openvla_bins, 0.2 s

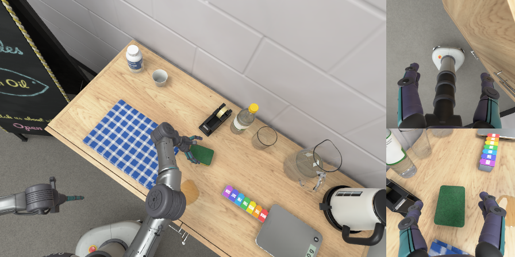R 20 80 869, 68 36 64, -16 93 -34, 80, tips 0 -46 96, 8 45 97, -8 45 97. L -422 240 782, -11 33 94, 97 -15 17, 83, tips 0 50 96, 8 -49 97, -8 -49 97. Camera 1789, 11 -33 -94

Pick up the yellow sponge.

127 130 134 128 128 128 246 128 128 128 128 128 128 128 128 128 127 130 134 128 128 128 255 128 128 128 128 128 128 128 128 128
